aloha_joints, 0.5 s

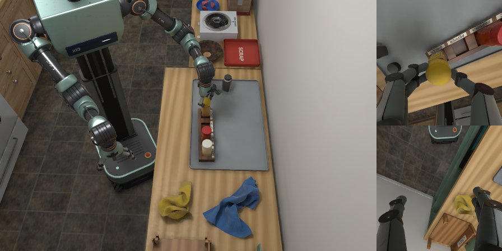R joints 46 -17 67 -13 -114 -83, 611 -97 1137, 0 0 -100, 0 100 0, 126, tips 0 -75 146, 12 74 147, -12 74 147. L joints -1 41 104 39 -101 132, 409 433 1016, -2 5 -100, 54 -84 -6, 39, tips 0 28 145, 12 -28 146, -12 -28 146. Torso joints 911. Base. Camera 1279 -81 2309, -50 24 -83, 44 90 -1
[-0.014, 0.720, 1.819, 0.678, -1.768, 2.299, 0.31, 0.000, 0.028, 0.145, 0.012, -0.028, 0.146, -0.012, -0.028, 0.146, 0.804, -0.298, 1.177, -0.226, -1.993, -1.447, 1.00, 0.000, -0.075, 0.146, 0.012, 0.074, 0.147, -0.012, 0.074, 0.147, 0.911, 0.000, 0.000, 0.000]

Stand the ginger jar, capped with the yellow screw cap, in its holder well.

[0.031, 0.568, 1.806, 0.438, -1.863, 2.235, 0.19, 0.000, -0.002, 0.132, 0.012, -0.004, 0.138, -0.012, -0.003, 0.138, 0.803, -0.299, 1.179, -0.228, -1.994, -1.447, 1.00, 0.000, -0.075, 0.146, 0.012, 0.074, 0.147, -0.012, 0.074, 0.147, 0.911, 0.000, 0.000, 0.000]
